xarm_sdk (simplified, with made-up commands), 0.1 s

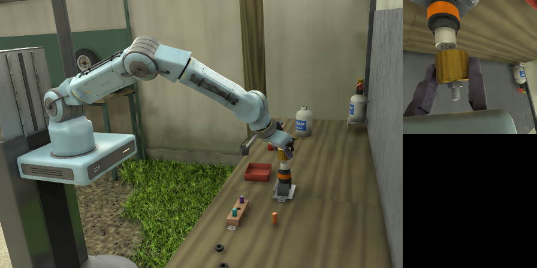R 770 114 136, 36 43 -83, -76 65 1, 40. Base. Camera 943 -940 534, -36 88 -30, 93 36 -7
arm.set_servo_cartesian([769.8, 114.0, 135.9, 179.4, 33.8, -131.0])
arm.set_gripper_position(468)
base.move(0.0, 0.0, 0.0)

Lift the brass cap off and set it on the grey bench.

arm.set_servo_cartesian([766.4, 143.8, 137.4, 179.5, 27.2, -137.2])
arm.set_gripper_position(367)
base.move(0.0, -0.1, 0.0)
